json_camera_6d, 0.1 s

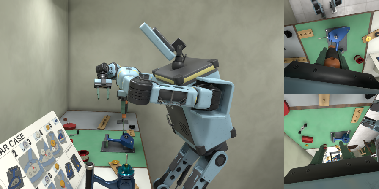R -251 18 1410, 9 93 -37, 96 2 29, 48. L -99 91 1230, -6 98 19, -28 17 -95, 32. Base. Camera 540, 7 -98 -19
{"right": {"position": [-0.251, 0.018, 1.410], "rotation": [-0.277, 0.377, 0.884, 0.956, 0.020, 0.291], "gripper": 0.048}, "left": {"position": [-0.099, 0.091, 1.230], "rotation": [0.959, 0.110, -0.261, -0.277, 0.166, -0.946], "gripper": 0.032}, "base": [0.000, 0.000, 0.000]}

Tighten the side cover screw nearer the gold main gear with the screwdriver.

{"right": {"position": [-0.251, 0.018, 1.410], "rotation": [-0.277, 0.377, 0.884, 0.956, 0.020, 0.291], "gripper": 0.048}, "left": {"position": [-0.099, 0.090, 1.230], "rotation": [0.975, 0.015, 0.222, 0.214, 0.204, -0.955], "gripper": 0.000}, "base": [0.000, 0.000, 0.000]}
